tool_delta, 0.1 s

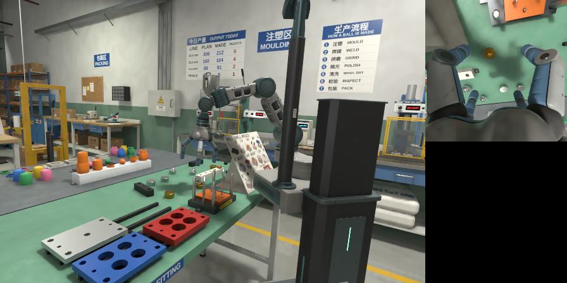R -58 247 1112, -9 99 6, -99 -9 -6, 134, tips 0 -77 158, 77 0 158, 0 77 158, -77 0 158. Base. Camera 1207, 1 15 99, 100 -5 0

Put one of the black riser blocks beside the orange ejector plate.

R447519511497497488499t500500500i500500500m500500500r500500500 B500500500
